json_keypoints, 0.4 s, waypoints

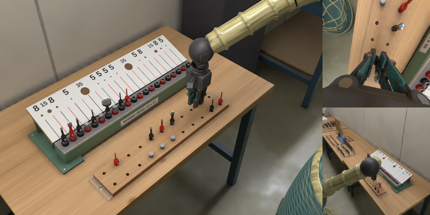R 619 -306 113, 0 0 -100, 97 -24 0, 13. Base. Camera 220 600 1043, 37 -61 -70, -85 -53 0
{"arm": {"points": [618.1, -306.4, 232.7, 602.4, -302.0, 112.7, 634.7, -310.0, 112.8]}, "base": [0.0, 0.0, 0.000]}

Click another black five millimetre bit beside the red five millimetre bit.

{"arm": {"points": [748.2, -251.5, 279.6, 738.9, -248.5, 159.5, 758.6, -253.4, 159.6]}, "base": [-0.1, 0.0, 0.000]}
